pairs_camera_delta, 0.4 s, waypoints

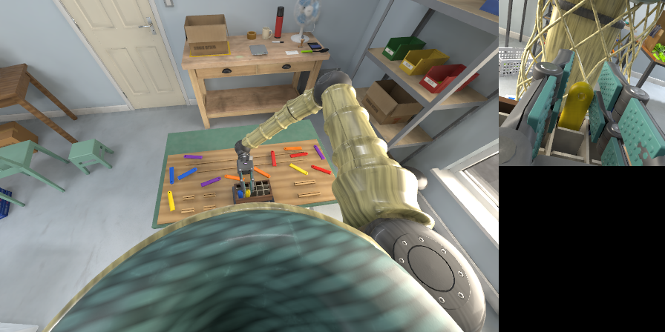R -7 104 782, 12 88 -47, -99 9 -10, 26. Base. Head -15 57. Camera 851, 0 -55 -83

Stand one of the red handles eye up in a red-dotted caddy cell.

position x=+0 y=-11 z=-16 rotation rx=+0.0 ry=+0.1 rz=+0.0 | base forward=+0 left=+0 turn_left=+0.0
